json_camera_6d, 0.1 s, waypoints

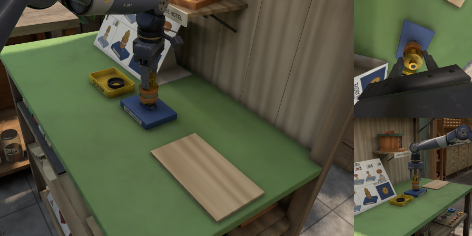R -79 -110 941, -7 81 58, -29 54 -79, 53. Base. Camera 1436, 7 -81 -58
{"arm": {"position": [-0.079, -0.110, 0.941], "rotation": [0.955, 0.225, -0.196, -0.289, 0.537, -0.792], "gripper": 0.053}, "base": [0.000, 0.000, 0.000]}

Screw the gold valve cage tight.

{"arm": {"position": [-0.079, -0.111, 0.940], "rotation": [0.997, 0.070, 0.027, -0.019, 0.582, -0.813], "gripper": 0.053}, "base": [0.000, 0.000, 0.000]}
